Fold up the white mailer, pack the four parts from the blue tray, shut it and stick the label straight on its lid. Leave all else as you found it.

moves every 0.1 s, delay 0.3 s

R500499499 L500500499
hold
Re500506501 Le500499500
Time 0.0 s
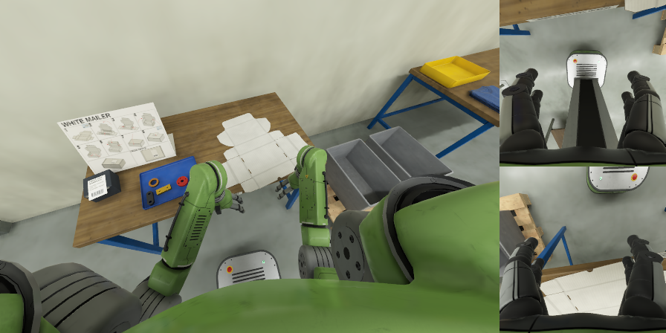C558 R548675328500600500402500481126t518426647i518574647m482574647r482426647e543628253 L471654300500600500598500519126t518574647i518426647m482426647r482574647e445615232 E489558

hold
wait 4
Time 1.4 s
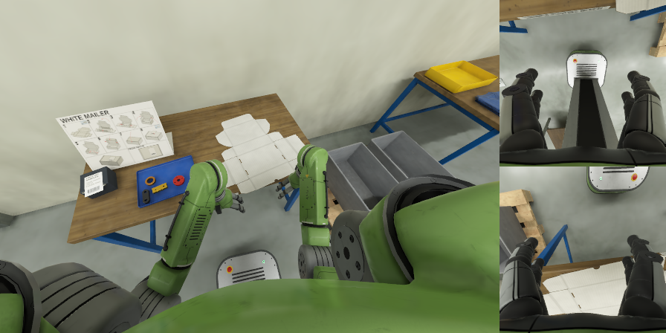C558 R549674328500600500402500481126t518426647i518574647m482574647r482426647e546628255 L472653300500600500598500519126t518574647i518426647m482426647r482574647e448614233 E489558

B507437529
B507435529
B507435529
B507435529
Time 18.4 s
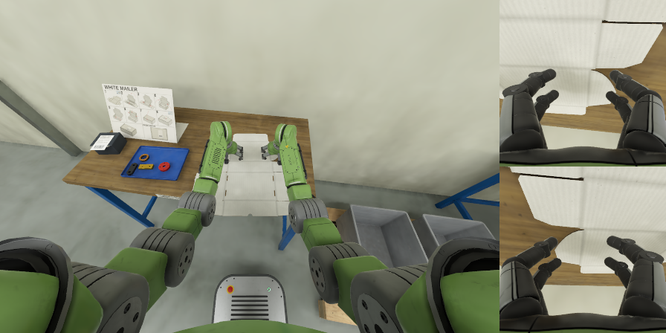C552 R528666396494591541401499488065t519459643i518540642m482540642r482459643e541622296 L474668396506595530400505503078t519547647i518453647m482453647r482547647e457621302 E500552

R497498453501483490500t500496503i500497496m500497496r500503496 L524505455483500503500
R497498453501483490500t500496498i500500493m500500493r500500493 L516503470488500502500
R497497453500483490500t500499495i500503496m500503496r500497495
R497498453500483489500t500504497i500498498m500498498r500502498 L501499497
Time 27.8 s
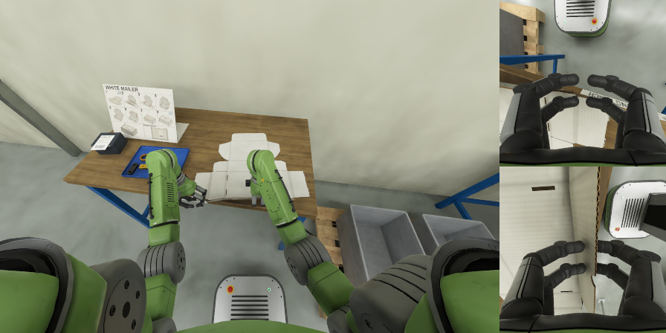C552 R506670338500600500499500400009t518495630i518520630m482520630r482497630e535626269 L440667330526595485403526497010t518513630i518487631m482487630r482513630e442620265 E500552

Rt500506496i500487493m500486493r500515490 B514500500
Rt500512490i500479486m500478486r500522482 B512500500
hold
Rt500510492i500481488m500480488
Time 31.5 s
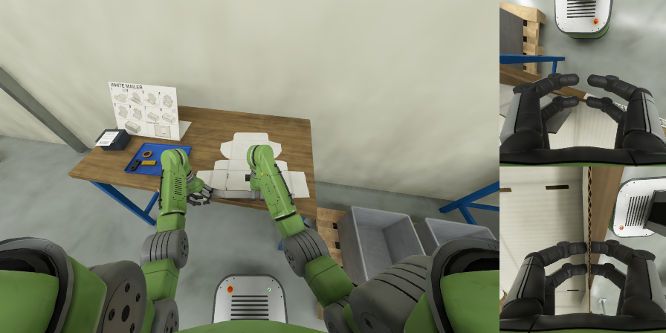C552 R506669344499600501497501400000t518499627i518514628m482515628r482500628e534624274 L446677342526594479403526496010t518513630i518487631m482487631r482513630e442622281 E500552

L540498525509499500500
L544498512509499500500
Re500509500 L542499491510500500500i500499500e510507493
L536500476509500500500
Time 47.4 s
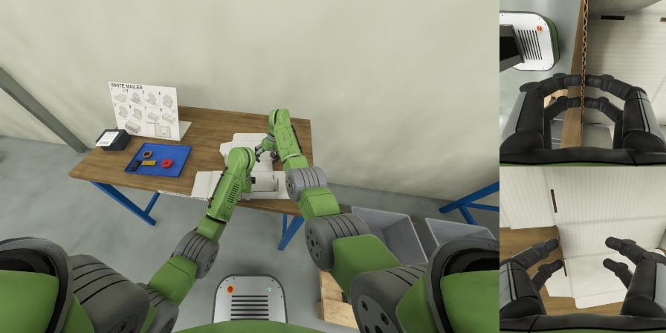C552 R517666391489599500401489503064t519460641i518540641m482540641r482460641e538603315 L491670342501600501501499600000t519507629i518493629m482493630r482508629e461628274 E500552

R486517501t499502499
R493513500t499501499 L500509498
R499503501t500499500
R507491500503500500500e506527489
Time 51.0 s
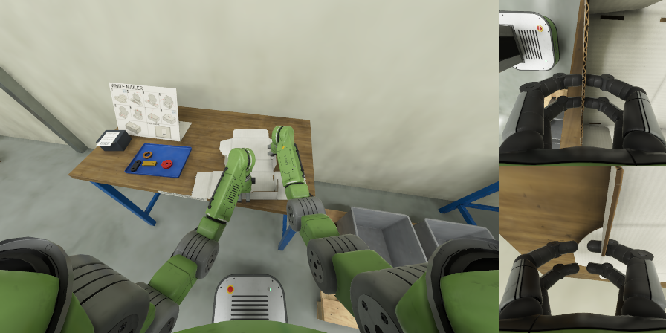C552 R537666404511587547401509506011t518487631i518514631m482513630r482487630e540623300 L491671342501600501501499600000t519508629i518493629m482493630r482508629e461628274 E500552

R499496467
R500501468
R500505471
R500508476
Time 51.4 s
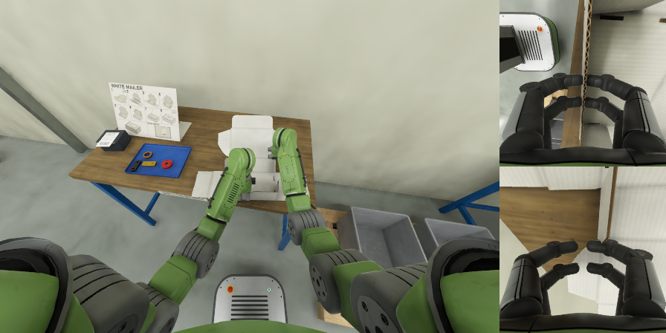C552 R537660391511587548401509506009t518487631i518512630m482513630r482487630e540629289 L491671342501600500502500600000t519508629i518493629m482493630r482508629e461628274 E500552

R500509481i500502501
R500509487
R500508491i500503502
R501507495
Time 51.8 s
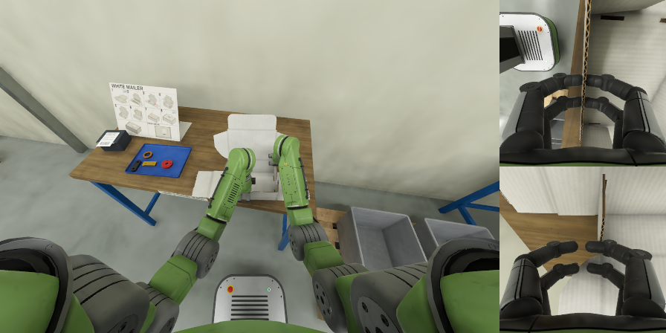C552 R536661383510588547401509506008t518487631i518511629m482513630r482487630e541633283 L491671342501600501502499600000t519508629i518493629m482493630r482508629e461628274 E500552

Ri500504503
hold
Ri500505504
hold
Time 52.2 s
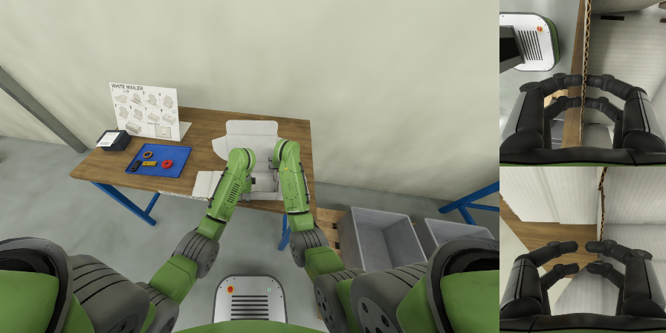C552 R536662379510588547401509506008t518487631i518511629m482513630r482487630e541635279 L491671342501600501502499600000t519508629i518493629m482493630r482508629e461628274 E500552

R500505499500501499500
R500505496500502499500i500505504
R501506492496502499500i500505504
R502507490488502500500 L499509499
R502508489482501500500
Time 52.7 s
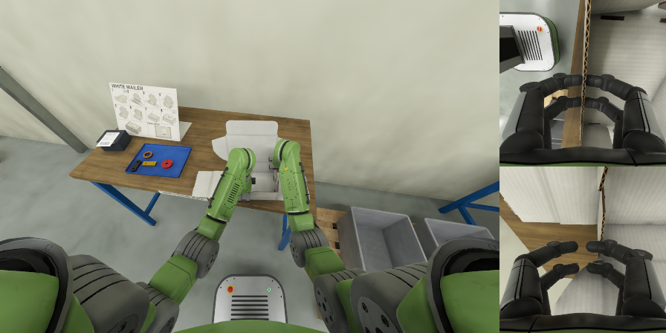C552 R536662379511588547401509506009t518487631i518512630m482513630r482487630e541635279 L491671342501600501502499600000t519508629i518493629m482493630r482508629e461628274 E500552

R502508489480500500500
R501508487480500500500i500502501
R502507486479500500500
R502503485482500500500
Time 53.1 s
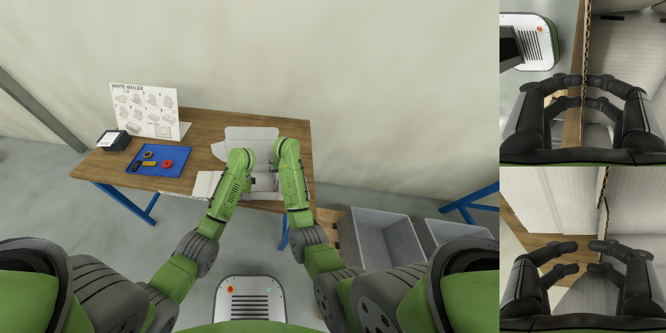C552 R537663375511593534401510507012t518487631i518515632m482513630r482487630e541632283 L491671343501600501502499600000t519508629i518493629m482493630r482508629e461628275 E500552

R502502483486500500500i500499499
R502503482490500500500i500497498
R502504483m500501501
R502505488
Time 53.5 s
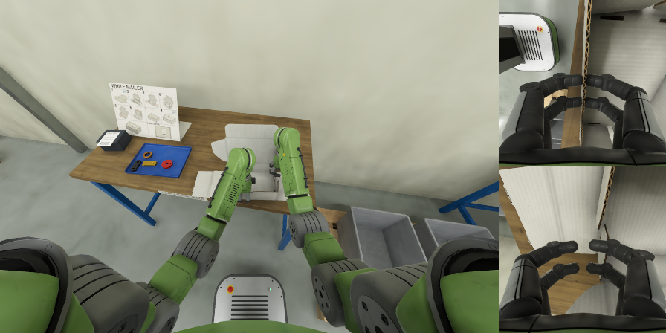C552 R537665367510599506401510504013t518487631i518516633m482512630r482487630e540624290 L491671342501600500502500600000t519508629i518493629m482493630r482508629e461628274 E500552

R501506493
R501506498
Rm500502501
Rm500502502
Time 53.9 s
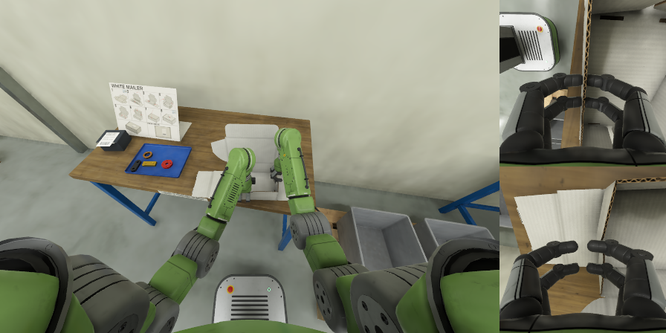C552 R538666361510600501401510503010t518487631i518514631m482513630r482487630e541625288 L491671342501600500502500600000t519508629i518493629m482493630r482508629e461628274 E500552

hold
R500505500i500502501
Rm500503502
hold
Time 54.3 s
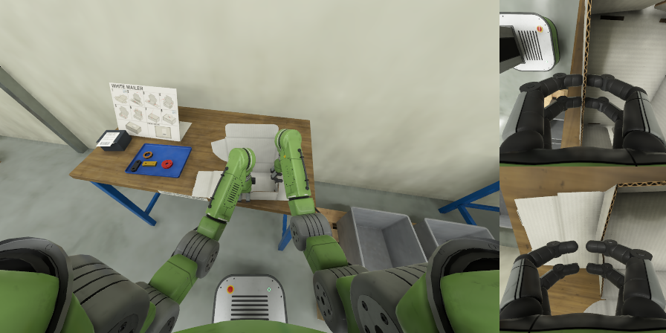C552 R538666361510600501401510503009t518487631i518512630m482512630r482487630e541625288 L491671343501600501502499600000t519508629i518493629m482493630r482508629e461628275 E500552

Ri500502501
Rm500503503
hold
hold
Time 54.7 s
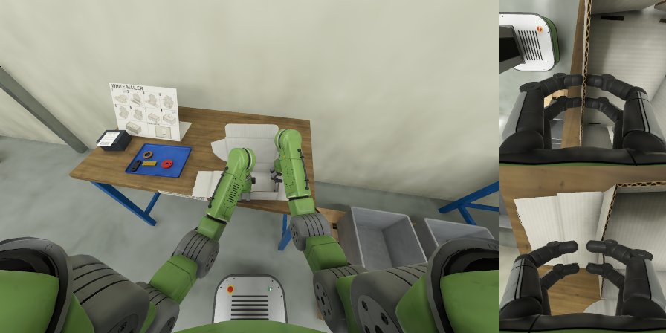C552 R538666361510600501401510503010t518487631i518513630m482513630r482487630e541625288 L491671343501600501502499600000t519508629i518493629m482493630r482508629e461628275 E500552

hold
Ri500502502 L499507499t500492494i500514491m500515491r500486491
L499505499t500499500i500502500m500502500r500498500
L499502499t500501500i500499500m500499500r500500501
L499501499t500502500i500498500r500501500
L499500499500500501500t500502500i500498500m500498500r500502500
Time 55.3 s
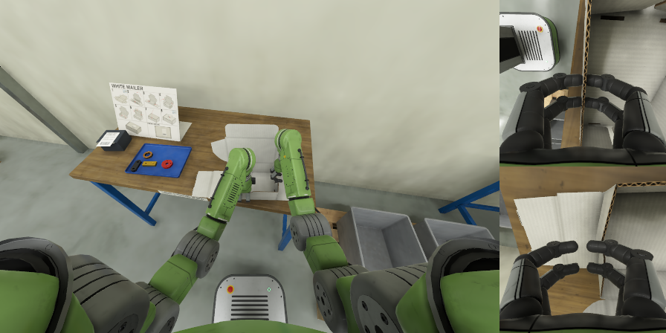C552 R538666361509600501400509503010t518487631i518513630m482513631r482487630e541625288 L491671343501600500502500600000t519508630i518494629m482493630r482508629e461628275 E500552

L499497499t500502500i500497500m500497500r500503500
L499479498500499500500t500508501i500491500m500491500r500508500
L497461498500497500500t500511501i500489501m500489501r500511501
L493460501501491500500t500508500r500508500
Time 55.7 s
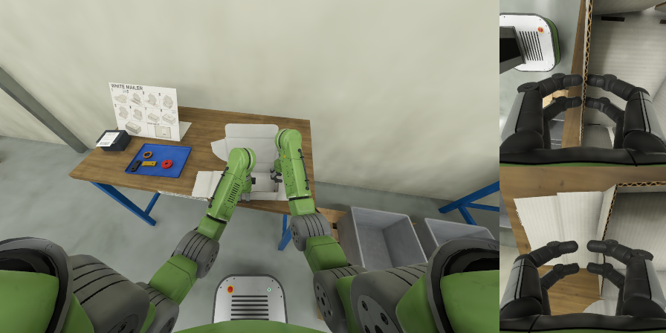C552 R537666361509600501400509503010t518487631i518513631m482513631r482487630e541625287 L491670342500600500502500600004t519511630i518491629m482491630r482510630e461627274 E500552

L489471504501484500500t500499500i500498501m500498501r500501501
L486483507501481500500t500502500i500495500m500496500r500503500
L486491508500481500500i500496500r500503500
L486495508501481500500
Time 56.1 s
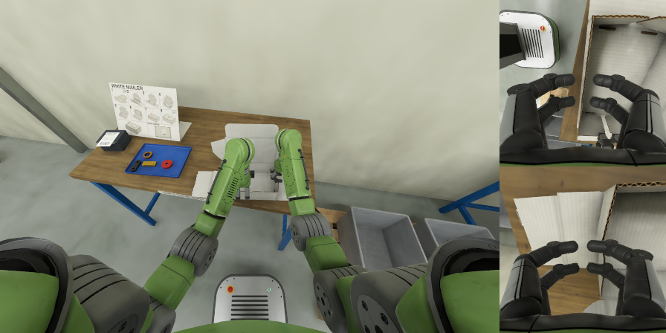C552 R538666361509600501400509503010t518487631i518514631m482513631r482487630e541625287 L489658342500600501493499600023t519521631i518482630m482481631r482519630e461622275 E500552

Ri500501500 L486497508501481500500m500498500r500502500
L486497508501481499500
Rm500502501 L487498508501481499500
L488499509501481500500
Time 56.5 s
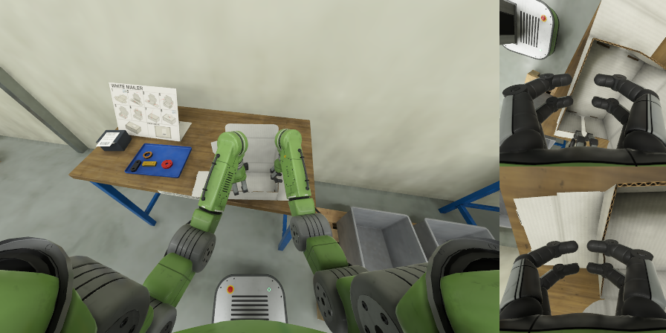C552 R538666361509600501400509503010t518487631i518514631m482513631r482487630e541625287 L484654345500600503466498594028t519522631i518478630m482478631r482522630e460620276 E500552

L489500509501481500500
Ri500501501m500503502 L489500509500481499500
L489501509500481499500
L490501510500481500500
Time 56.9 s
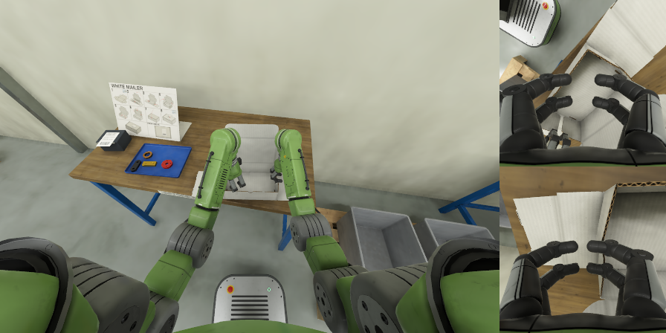C552 R538666361509600501400509503010t518487631i518513630m482513630r482487630e541625287 L478653349500600504442497582029t519523631i518478630m482478631r482522630e458621278 E500552

L491503510500481500500
Rm500503503 L492503510499481499500
L493503510499481499500
Ri500501502 L493504510499481500500
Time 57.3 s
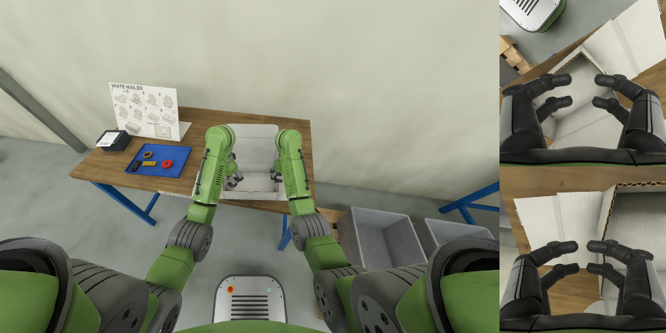C552 R538666361509600501400509503010t518487631i518513630m482513630r482487630e541625287 L474653353500600504422498563029t519523631i518478630m482478631r482522630e457622281 E500552

L493506510499481500500
Rm500503503 L493506511499481500500
L494508511499481500500
L494512511499481500500
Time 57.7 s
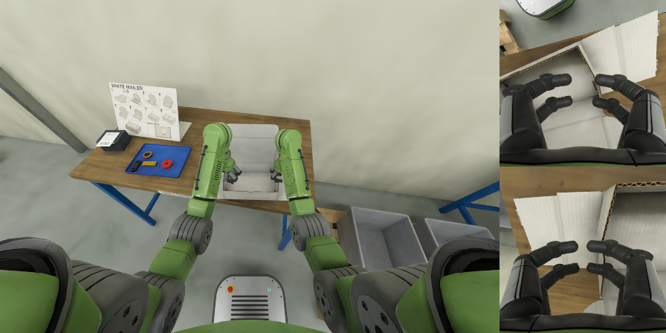C552 R538666361509600501400509503010t518487631i518513631m482513631r482487630e541625287 L471655357500600502408499540029t519523631i518478630m482478631r482522630e457622285 E500552

L494519510500482500500t500496500i500503500m500503500r500497500
L495532507500487500500t500494500i500505500m500505500r500495500
Ri500502501m500503502 L497541503500492500500m500505500
L499531501t500497500i500505500m500505500r500495500
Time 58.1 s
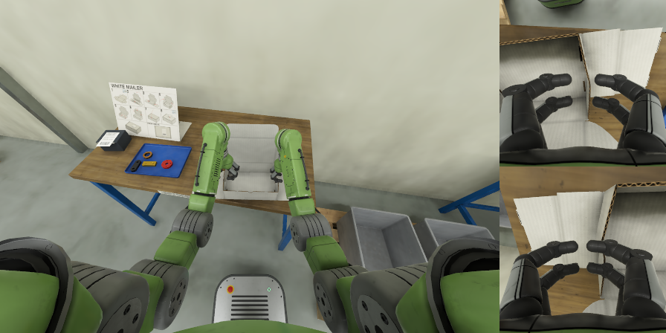C552 R538666361509600501400509503010t518487631i518513631m482513631r482487630e541625287 L468659361500600500401500513029t519522631i518478630m482478631r482522630e456624290 E500552

L500513500t500498500i500505500m500505500r500495500
Lt500498500i500505500m500505500r500495500
Lt500497500i500505500m500505500r500495500
Ri500502500 Lt500496500i500505500m500505500r500495500
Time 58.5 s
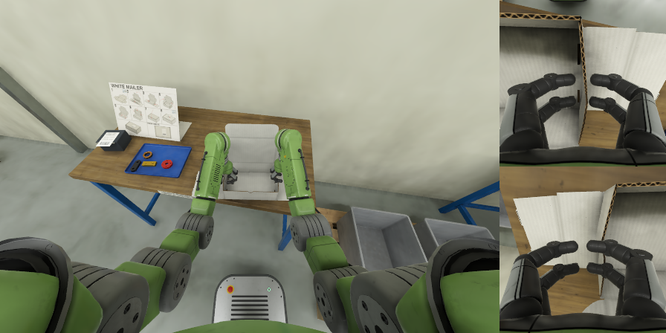C552 R538666361509600501400509503010t518487631i518513631m482513631r482487630e541625287 L467672363500600500400500503016t519516631i518484630m482484631r482516630e455631290 E500552

Lt500496500i500505500m500505500r500495500
Lt500496500i500505500m500505500r500495500
Ri500501501 Lt500496500i500505500m500505500r500495500
Lt500495500i500504500m500502500r500499500
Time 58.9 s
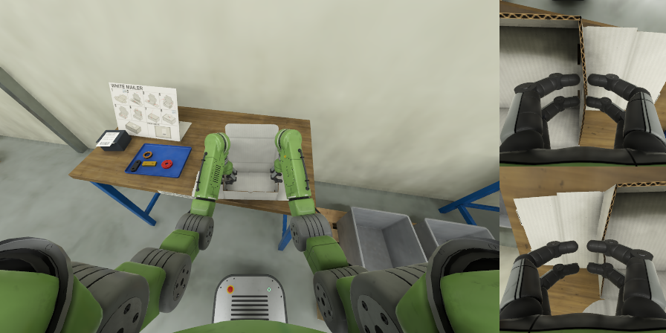C552 R538666361509600501400509503010t518487631i518514631m482513631r482487630e541625287 L467672363500600500400500503007t519513631i518489630m482489631r482511631e455631290 E500552

Rm500502502 Lt500498498i500504498m500505497r500495497
Lt500492493i500513490m500514490r500486490
Lt500487489i500521483m500522483r500478483
Lt500485488i500523481m500524480r500476481
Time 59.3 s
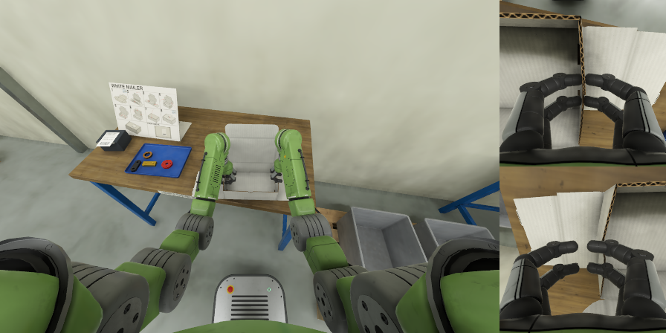C552 R538666361509600501400509503010t518487631i518514630m482513631r482487630e541625287 L467672363500600500400500503000t519509632i518493631m482492632r482509631e455631290 E500552

Lt499486489i500523482m500524481
hold
hold
hold
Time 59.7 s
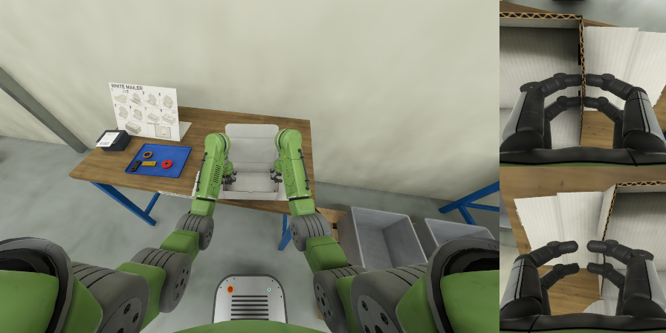C552 R537666361509600501400509503010t518487631i518513630m482513631r482487630e541625287 L467672363500600500400500503000t519508630i518494630m482493630r482507630e455631290 E500552

L501499500
R501501499t500497500i500504502m500506502r500497501 L504500500
R502484499499500501500t500491500i500511501m500513501r500491500 L503501500
R504466499499500504500t500487500i500518500m500519500r500486500e504476505 L502502499e501501501
R508462500500500510500t500484502i500519500m500518500r500483501e511473504 L501502498e500502501
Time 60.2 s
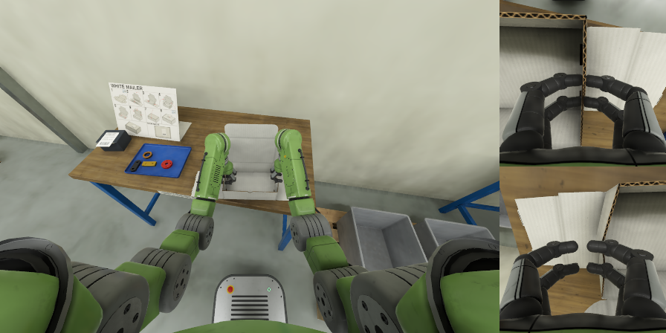C552 R538666361509600501400509503010t518487631i518513630m482513631r482487630e541625287 L468672363500600500400500503000t518508630i518494630m482493630r482507630e455631290 E500552

R513474499500500516500t500485507i500517508m500515508r500482509e517481503
R518486499500500519500t500484514i500511514m500510513r500486514e521489501 Le500501500
R522492499500500519500t500486513i500512513m500512513r500485513e523493501
R532500498501500519500i500508507m500509507r500490507e526494499 Le500502500
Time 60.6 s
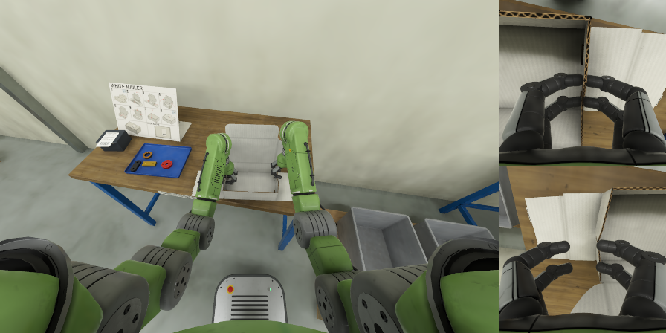C552 R539656360503600500400503503039t518473631i518529631m482530632r482474631e543618287 L469673362500600500400500503000t517508630i518494630m482493630r482507630e456632289 E500552

R543505499501500518500t500496502i500505503m500505503r500494503
R551510498500501516500
R550511498500501513500t500499499
R533508498501500508500t500498500
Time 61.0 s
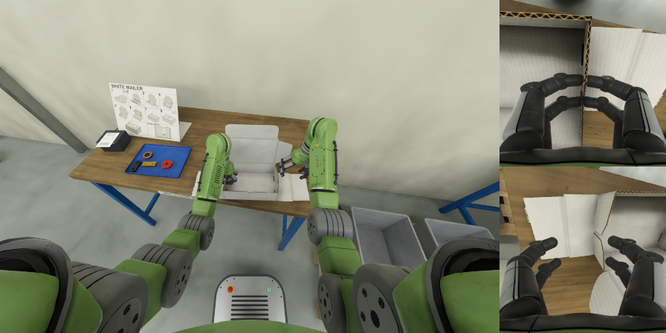C552 R550653360473596501404473502075t518455647i518547646m482547646r482454646e556615287 L469673362500600500400500503000t517508630i518494630m482493630r482507630e456632289 E500552

R513502498501500503500
hold
hold
hold
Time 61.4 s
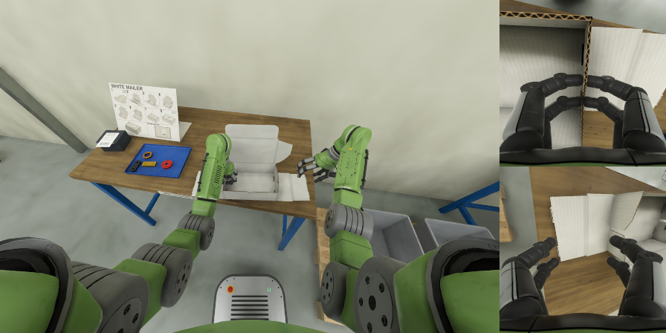C552 R565657360458591501409458503078t518453646i518548647m482547647r482452647e564614288 L468673362500600500400500503000t517508630i518494630m482493630r482507630e455632289 E500552

hold
R499500499 L499502498500500500500
hold
hold
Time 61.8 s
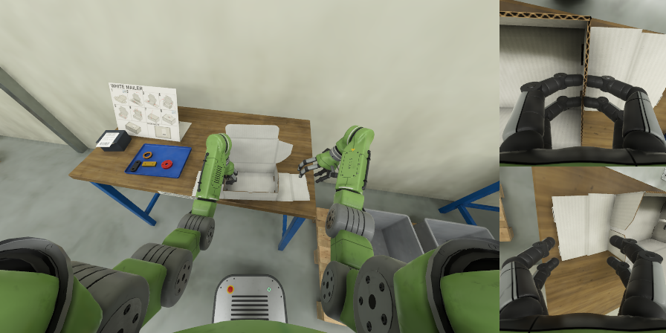C552 R565657359458591501409458503079t518452646i518548647m482547647r482452647e564614288 L469673362500600500400500503000t517508630i518494630m482493630r482507630e456632289 E500552

hold
R499514498500501501500 L499504498
R499528497500501502500 L498506498500500499500
R499534497500501502500 L494507498499500493500
